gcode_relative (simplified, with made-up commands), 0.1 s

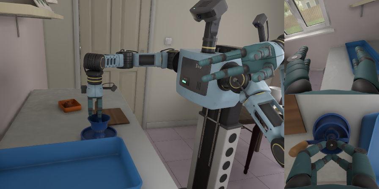R 554 -78 127, 0 0 -100, 21 98 0, 19, tips 19 -17 130, 19 18 130, -19 5 126, -19 -5 126. L 413 439 423, 97 0 -22, -6 -96 -26, 112, tips 19 66 131, 19 -66 131, -19 -66 131, -19 66 131. Base. Camera 757 735 495, -44 -84 -31, -89 44 7

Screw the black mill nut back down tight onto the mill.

T1 G91 G1 X-2.6 Y-3.1 Z-0.1 A0.0 B-0.1 C-12.0 S4.5
